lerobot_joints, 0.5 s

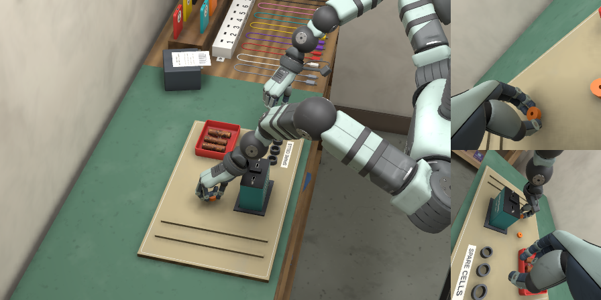R joints 148 48 26 118 22 -19 -75, 464 -197 998, -1 0 -100, 58 81 0, 13, tips 12 22 104, 13 57 106, 6 37 62, -8 34 55. L joints 117 -10 36 84 48 2 24, 580 43 882, 0 0 -100, -94 -34 0, 16, tips 12 -25 104, 20 -54 105, 5 -53 104, -8 -34 53. Torso joints 721. Base. Camera 265 1357 2236, 16 -73 -66, -97 -23 2
{"right_j1.pos": 147.9, "right_j2.pos": 48.3, "right_j3.pos": 25.8, "right_j4.pos": 117.8, "right_j5.pos": 21.7, "right_j6.pos": -18.7, "right_j7.pos": -74.6, "right_grip.pos": 16, "right_thumb_x.pos": 12.5, "right_thumb_y.pos": 21.5, "right_thumb_z.pos": 104.2, "right_index_x.pos": 12.9, "right_index_y.pos": 56.9, "right_index_z.pos": 105.5, "right_middle_x.pos": 5.6, "right_middle_y.pos": 36.8, "right_middle_z.pos": 62.1, "right_ring_x.pos": -8.2, "right_ring_y.pos": 33.8, "right_ring_z.pos": 55.0, "left_j1.pos": 117.2, "left_j2.pos": -10.4, "left_j3.pos": 35.5, "left_j4.pos": 84.3, "left_j5.pos": 48.1, "left_j6.pos": 2.4, "left_j7.pos": 23.8, "left_grip.pos": 19, "left_thumb_x.pos": 12.4, "left_thumb_y.pos": -25.4, "left_thumb_z.pos": 104.2, "left_index_x.pos": 20.2, "left_index_y.pos": -54.0, "left_index_z.pos": 105.3, "left_middle_x.pos": 5.4, "left_middle_y.pos": -53.3, "left_middle_z.pos": 104.1, "left_ring_x.pos": -8.3, "left_ring_y.pos": -33.6, "left_ring_z.pos": 52.9, "t1.pos": 721.1, "forward.pos": 0.0, "left.pos": 0.0, "turn_left.pos": 0.0}

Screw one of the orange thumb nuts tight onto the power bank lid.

{"right_j1.pos": 147.7, "right_j2.pos": 48.4, "right_j3.pos": 25.8, "right_j4.pos": 117.8, "right_j5.pos": 21.6, "right_j6.pos": -18.6, "right_j7.pos": -74.7, "right_grip.pos": 15, "right_thumb_x.pos": 12.6, "right_thumb_y.pos": 21.8, "right_thumb_z.pos": 104.3, "right_index_x.pos": 12.9, "right_index_y.pos": 56.8, "right_index_z.pos": 105.5, "right_middle_x.pos": 5.5, "right_middle_y.pos": 36.1, "right_middle_z.pos": 61.7, "right_ring_x.pos": -8.2, "right_ring_y.pos": 33.8, "right_ring_z.pos": 55.1, "left_j1.pos": 129.2, "left_j2.pos": -7.1, "left_j3.pos": 41.9, "left_j4.pos": 89.9, "left_j5.pos": 53.8, "left_j6.pos": -5.1, "left_j7.pos": 23.5, "left_grip.pos": 1, "left_thumb_x.pos": 13.4, "left_thumb_y.pos": -31.4, "left_thumb_z.pos": 103.2, "left_index_x.pos": 19.5, "left_index_y.pos": -49.1, "left_index_z.pos": 103.9, "left_middle_x.pos": 5.4, "left_middle_y.pos": -52.3, "left_middle_z.pos": 104.1, "left_ring_x.pos": -8.3, "left_ring_y.pos": -34.6, "left_ring_z.pos": 49.0, "t1.pos": 722.4, "forward.pos": -0.2, "left.pos": -0.1, "turn_left.pos": 0.0}
